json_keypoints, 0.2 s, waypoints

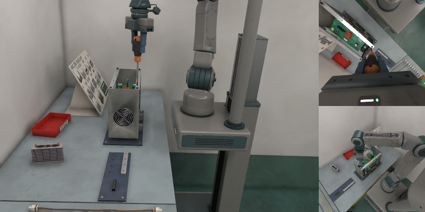R 342 108 414, 0 0 -100, -72 69 0, 32. Base. Camera 320 1250 639, -6 -92 -38, -100 4 6
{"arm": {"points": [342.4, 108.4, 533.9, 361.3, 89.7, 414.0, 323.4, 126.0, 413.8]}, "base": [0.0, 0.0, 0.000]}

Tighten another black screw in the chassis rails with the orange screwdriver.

{"arm": {"points": [342.2, 108.4, 535.1, 361.9, 99.6, 415.2, 322.6, 116.3, 415.1]}, "base": [0.1, 0.0, 0.000]}
